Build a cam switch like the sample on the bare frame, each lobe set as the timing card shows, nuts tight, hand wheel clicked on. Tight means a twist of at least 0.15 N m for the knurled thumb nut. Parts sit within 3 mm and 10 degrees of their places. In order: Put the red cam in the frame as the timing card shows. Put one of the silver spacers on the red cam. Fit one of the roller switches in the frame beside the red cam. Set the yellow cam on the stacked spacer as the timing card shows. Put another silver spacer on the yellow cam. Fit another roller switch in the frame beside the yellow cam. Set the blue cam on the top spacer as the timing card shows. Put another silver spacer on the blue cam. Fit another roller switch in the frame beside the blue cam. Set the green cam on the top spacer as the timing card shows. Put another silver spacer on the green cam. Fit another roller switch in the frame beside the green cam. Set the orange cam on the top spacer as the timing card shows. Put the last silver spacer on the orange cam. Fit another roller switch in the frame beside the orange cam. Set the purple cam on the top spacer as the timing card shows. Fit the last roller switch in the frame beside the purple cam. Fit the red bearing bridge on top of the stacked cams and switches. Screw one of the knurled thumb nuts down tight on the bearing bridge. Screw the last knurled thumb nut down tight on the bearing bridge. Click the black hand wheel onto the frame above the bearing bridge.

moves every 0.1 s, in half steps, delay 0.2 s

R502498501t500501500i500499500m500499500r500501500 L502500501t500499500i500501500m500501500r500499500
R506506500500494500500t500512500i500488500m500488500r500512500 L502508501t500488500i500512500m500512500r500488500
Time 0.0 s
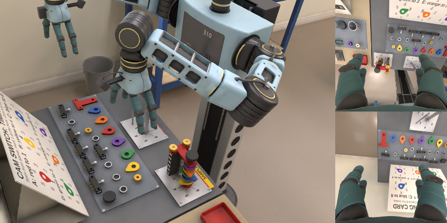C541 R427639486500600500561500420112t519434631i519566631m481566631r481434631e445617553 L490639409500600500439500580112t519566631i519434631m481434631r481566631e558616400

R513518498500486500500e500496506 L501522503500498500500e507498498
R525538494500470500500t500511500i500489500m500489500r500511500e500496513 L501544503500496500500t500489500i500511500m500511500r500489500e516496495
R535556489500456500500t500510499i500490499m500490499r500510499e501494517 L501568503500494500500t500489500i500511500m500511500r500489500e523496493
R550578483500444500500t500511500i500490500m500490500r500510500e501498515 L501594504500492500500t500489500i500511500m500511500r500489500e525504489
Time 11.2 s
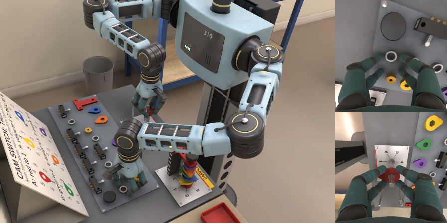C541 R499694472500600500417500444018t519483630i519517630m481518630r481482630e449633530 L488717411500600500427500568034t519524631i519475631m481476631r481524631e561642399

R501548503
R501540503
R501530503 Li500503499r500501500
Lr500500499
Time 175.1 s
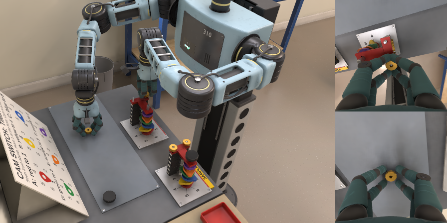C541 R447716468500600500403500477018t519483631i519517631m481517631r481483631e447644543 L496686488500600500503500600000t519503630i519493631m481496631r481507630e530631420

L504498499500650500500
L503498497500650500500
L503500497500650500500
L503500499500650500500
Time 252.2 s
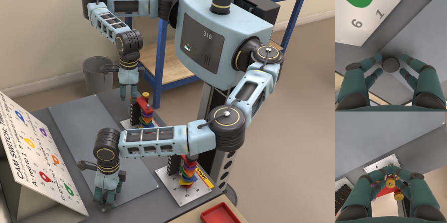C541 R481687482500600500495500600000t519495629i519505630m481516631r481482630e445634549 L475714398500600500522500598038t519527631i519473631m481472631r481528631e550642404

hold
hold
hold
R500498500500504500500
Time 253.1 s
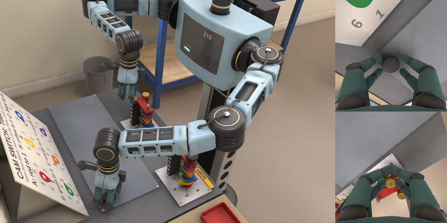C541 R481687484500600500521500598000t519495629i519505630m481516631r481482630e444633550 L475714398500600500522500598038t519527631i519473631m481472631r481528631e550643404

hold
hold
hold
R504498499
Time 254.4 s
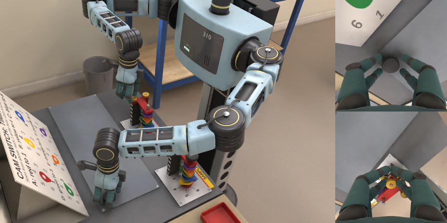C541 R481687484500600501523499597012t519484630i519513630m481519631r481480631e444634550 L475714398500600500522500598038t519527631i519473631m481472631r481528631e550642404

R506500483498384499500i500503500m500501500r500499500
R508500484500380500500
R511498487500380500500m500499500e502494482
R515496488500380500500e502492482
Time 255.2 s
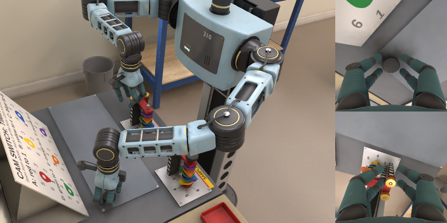C541 R483686478500600501412499547028t519478631i519522631m481522631r481477631e445633544 L475714398500600500522500598038t519527631i519473631m481472631r481528631e550642404

hold
hold
R502500501
R502502501t500505500i500495500m500495500r500505500
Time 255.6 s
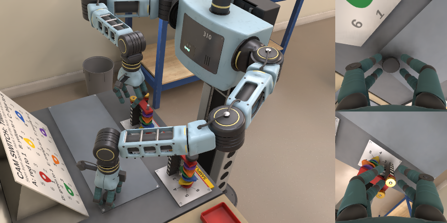C541 R483686478500600500409500540028t519478631i519522631m481522631r481478631e445633544 L475714398500600500522500598038t519527631i519473631m481472631r481528631e550642404

R502504501
Rt500505500i500495500m500495500r500505500
Rt500505500i500495500m500495500r500500499
Rt500505500i500495500m500500499r500500499
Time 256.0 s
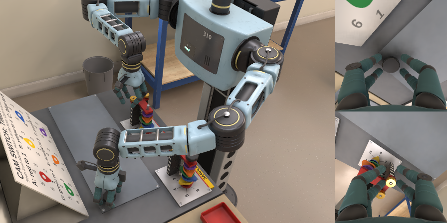C541 R484686478500600500409500541019t519482631i519518631m481519631r481480632e445633544 L475714398500600500522500598038t519527631i519473631m481472631r481528631e550642404

Rt500505500i500495500m500501500
Rt500505500i500495500m500501500
Rt500505500i500495500r500501500
R501500503t500505500i500495500r500500501
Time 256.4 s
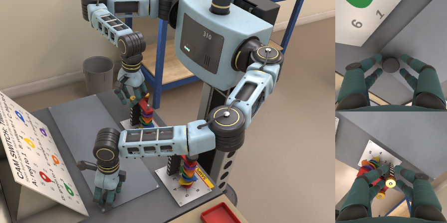C541 R484686478500600500409500541008t519488631i519513631m481519631r481479631e445633544 L475714398500600500522500598038t519527631i519473631m481472631r481528631e550642404

Rt500505500i500495500r500500501
Rt500505500i500495500r500500499
Rt500502499i500497499m500495499r500505499
R499500502499510502500t500508495i500487493m500484494r500516494
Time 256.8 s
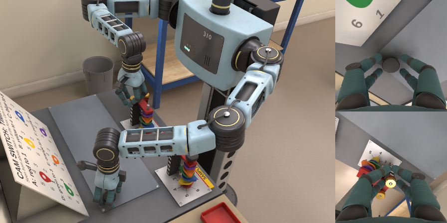C541 R484687478500600500409500541000t519494631i519508631m481519631r481479632e445633544 L475714398500600500522500598038t519527631i519473631m481472631r481528631e550642404

R497500503499528502500t500515491i500476485m500473488r500528488
R494498504500546500500t500520487i500470478m500467481r500534481
R494498506500556500500r500534482
R493498508500558500500
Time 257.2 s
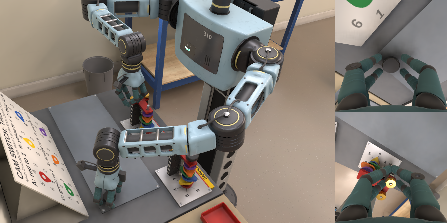C541 R483687478500600500414500552000t519496630i519506630m481516631r481482631e445633545 L475714398500600500522500598038t519527631i519473631m481472631r481528631e550642404

R495498509500560500500i500471480
R496498507500550500500
R498498506500532500500r500533482
hold
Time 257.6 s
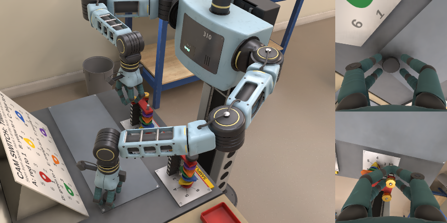C541 R482687480500600500437500578000t519496629i519505630m481516630r481482631e445634546 L475714398500600500522500598038t519527631i519473631m481472631r481528631e550642404

hold
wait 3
Rt500516490i500474482m500471484r500531484 L502500501t500490500i500511500m500511500r500490500
R499496502t500504496i500488492m500483492r500519492 L502502501t500489500i500512500m500512500r500488500
R499486502t500488501i500508500m500499499r500503499 Lt500489500i500512500m500512500r500488500
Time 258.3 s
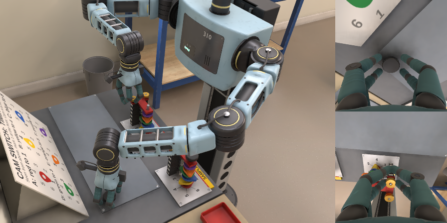C541 R482687480500600500440500580000t519496629i519505630m481516630r481482631e445634547 L475714398500600500522500598038t519527631i519473631m481473631r481527631e550642404

R496472505t500483502i500518502m500507501r500495501 Lt500495500i500502500m500505500r500494500
R490454511t500484502m500508500r500495500 L501500503t500495498i500509497m500509497r500492497
R479442520m500507501 Lt500490495i500518492m500518492r500483492
R461446536i500506500m500503500r500498500 Lt500486493i500524488m500524488r500478489
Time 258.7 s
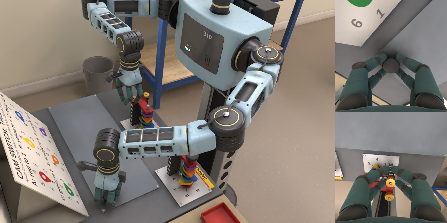C541 R481684480500600500440500580014t519483630i519514630m481518631r481480631e445632547 L475715398500600500522500598019t519517631i519482632m481482632r481518632e550643404

R441456552 Li500522489m500522489
R421472567 Lt499488495i500520490m500521490r500481491
R409484577 L501496503
R403492582e515498606 L503488505i500516492
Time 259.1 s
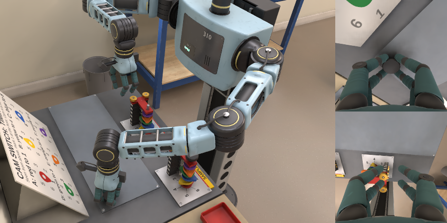C541 R474676486500600499441500580030t519477631i519523631m481523631r481477631e444629558 L475715398500600500522500598009t519514629i519489628m481485630r481512629e550643404

R405500582e522498600 L504478508
R414506575 L508464520
R429512563502498501500 L513452532500498500500
R450516544 L519438551502492501500
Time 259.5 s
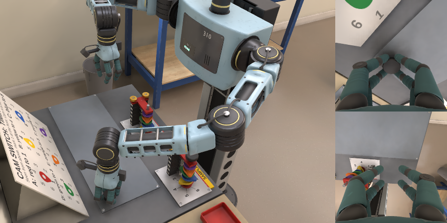C541 R458675499500600499441501580030t519477631i519523631m481523631r481477631e447629576 L475713399500600500522500598010t519514629i519488629m481485630r481514629e551641403

R467518529 L526430568502486501500
R484512516501500503500 L531422586502476501500
R496506507 L536418600501468498500
L541416612501464498500
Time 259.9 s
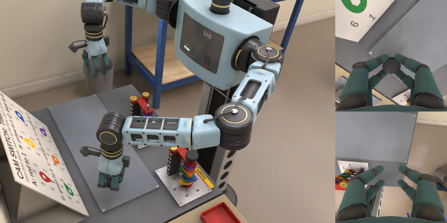C541 R449677506500600500440501580030t519477631i519523631m481523631r481477631e450630582 L478703407499600500517501599011t520514629i519487629m481486630r481515630e555637400

L541418619501462498500
L544424622503462499500
L545428626503462497500
L546436629503462497500
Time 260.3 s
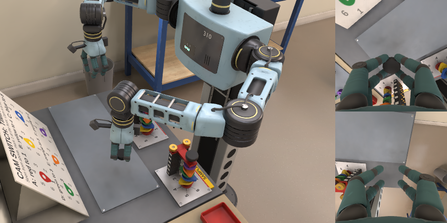C541 R449678506500600500440500580030t519477631i519523631m481523631r481477631e450630583 L484689426499600499497501600011t520514629i519487629m481486630r481516630e556631399

L547446631501460496500
L548462636501460498500
L548476636503460499500e449482532
L545490626503462499500e449486534
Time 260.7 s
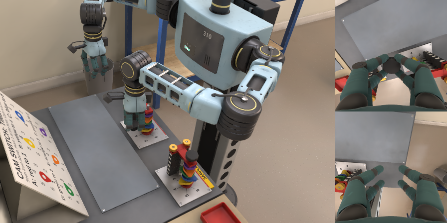C541 R449678506500600500440500580030t519477631i519523631m481523631r481477631e450630583 L491679450499600499472501596011t520514629i519487629m481486630r481516630e551627402

L540498610503464499500e450488536
L531504584503470499500
L523506558503476499500
L515504532
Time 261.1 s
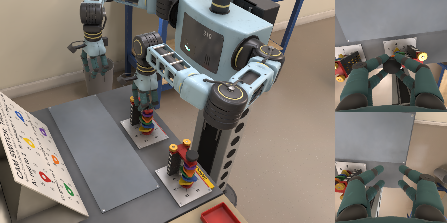C541 R449678507500600500440500580030t519477631i519523631m481523631r481477631e450630582 L497678468499600499453500588011t520514629i519487629m481486630r481516630e543625407

hold
hold
L504500501
hold
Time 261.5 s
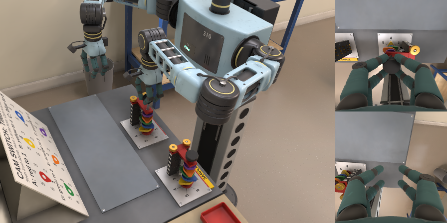C541 R449678506500600500440500580030t519477631i519523631m481523631r481477631e450630582 L499678472500600500447500585011t520514629i519487629m481486630r481516630e541625409

hold
hold
hold
R503498497 L505500497
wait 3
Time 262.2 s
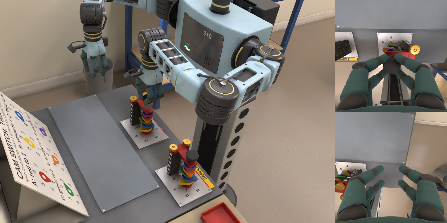C541 R449678506500600500440500580030t519477631i519523631m481523631r481477631e449630582 L499679472500600500447500585011t520514629i519487629m481486630r481516630e541625409

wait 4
L503504499
L501508498
L501512498
L503512499
L503510499
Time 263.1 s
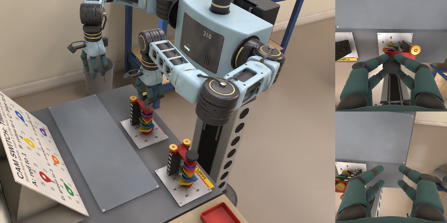C541 R449678506500600500440500580030t519477631i519523631m481523631r481477631e449630582 L499679472500600500447500585011t520514629i519487629m481486630r481516630e541626409

L504510499
L504512499
L504512499
L502512501
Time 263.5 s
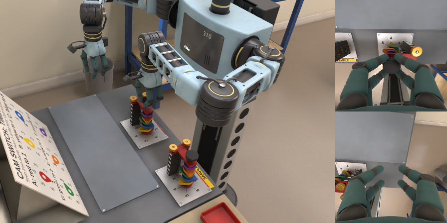C541 R449678506500600500440500580030t519477631i519523631m481523631r481477631e449630582 L499681472500600500447500585011t520514629i519487629m481486630r481516630e542627408

L500510500
L502508501
L502508501
hold
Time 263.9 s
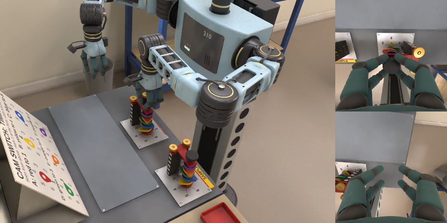C541 R449678506500600500440500580030t519477631i519523631m481523631r481477631e449630582 L499683472500600500447500585011t520514629i519487629m481486630r481516630e541628408

hold
hold
hold
L502498501
L502496501
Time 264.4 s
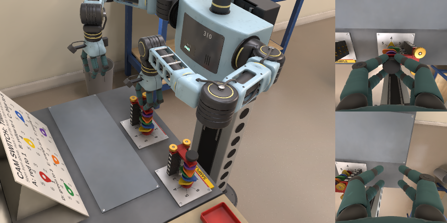C541 R449678506500600500440500580030t519477631i519523631m481523631r481477631e449630582 L499684472500600500447500585011t520514629i519487629m481486630r481516630e541628408

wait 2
Lt499490496m500519491
Lt499495498i500512495m500513494r500487495
Lt499504501i500499500m500500499r500499499
Lt499510502i500489502m500490501r500508501
Lt499511502i500488502m500489501r500510501
Lt499510501i500487501m500489501r500510501
Lt499504501i500493501m500494501r500506501
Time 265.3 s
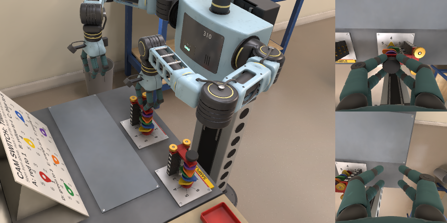C541 R449678506500600500440500580030t519477631i519523631m481523631r481477631e449630582 L499684472500600500448500585026t519522631i519480631m481479630r481521630e541628408

Li500498500m500498500r500502500
L502496501t500499500i500501500m500501500
L502486501r500499500
L503474499
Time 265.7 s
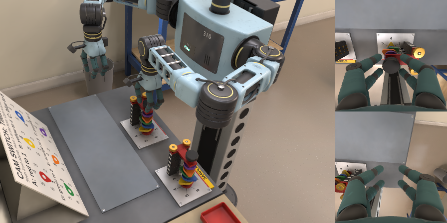C541 R449678506500600500440500580030t519477631i519523631m481523631r481477631e449630582 L499683472500600500447500585036t518526631i519474631m481474631r481526631e541628408

L503462492
L504454480
L506462458
L506474430
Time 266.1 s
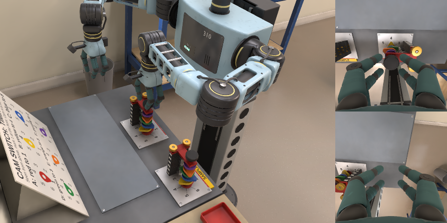C541 R449678506500600500440500580030t519477631i519523631m481523631r481477631e449630582 L499678471500600500448500585035t519525631i519474631m481475631r481525631e542625408

L507486403
L507492384
L508496372
L510498368
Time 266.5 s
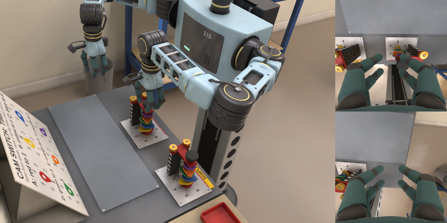C541 R449678506500600500440500580030t519477631i519523631m481523631r481477631e449630582 L500675455500600501448499585035t519525631i519474631m481475631r481525631e552625402

L510500368
L508504374
L508508387
L506512405
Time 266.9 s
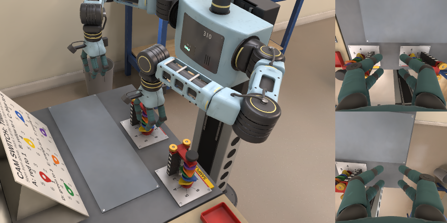C541 R449678506500600500440500580030t519477631i519523631m481523631r481477631e449630582 L501675433500600501448499585035t519525631i519474631m481475631r481525631e566627396

L506514432497500501500
L504516455
L504512476
hold
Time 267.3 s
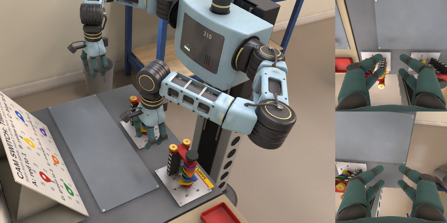C541 R449678506500600500440500580030t519477631i519523631m481523631r481477631e449630582 L501677422500600501448499585035t519525631i519474631m481475631r481525631e573628394

hold
hold
hold
hold
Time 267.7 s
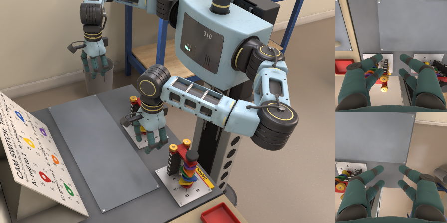C541 R449678506500600500440500580030t519477631i519523631m481523631r481477631e449630582 L501678421499600500447500585035t519525631i519474631m481475631r481525631e573629394

hold
hold
hold
hold
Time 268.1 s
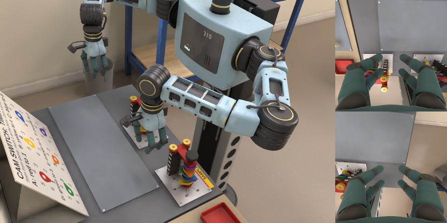C541 R449678506500600500440500580030t519477631i519523631m481523631r481477631e449630582 L501678421499600500447500585035t519525631i519474631m481475631r481525631e573629394

hold
hold
hold
hold
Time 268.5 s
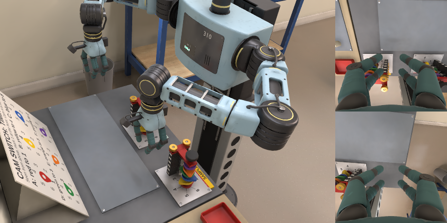C541 R449678506500600500440500580030t519477631i519523631m481523631r481477631e449630582 L501678421499600500447500585035t519525631i519474631m481475631r481525631e573629394

done
